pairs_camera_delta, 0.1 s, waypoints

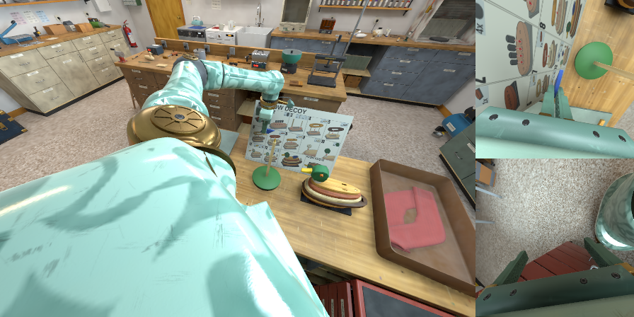R 105 798 293, -25 87 42, -25 -48 84, 110. L 122 -131 724, 0 66 75, -31 71 -63, 5. Base. Head 69 48. Camera 1483, 0 -66 -75

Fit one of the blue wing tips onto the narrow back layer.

R: position x=+0 y=+1 z=+0 rotation rx=+0.3 ry=+0.2 rz=-0.2 | L: position x=+90 y=+17 z=-42 rotation rx=+0.1 ry=-0.2 rz=-1.1 grip=-5 | base forward=+1 left=+0 turn_left=+0.0 | head pan=-0.7 tilt=+0.1
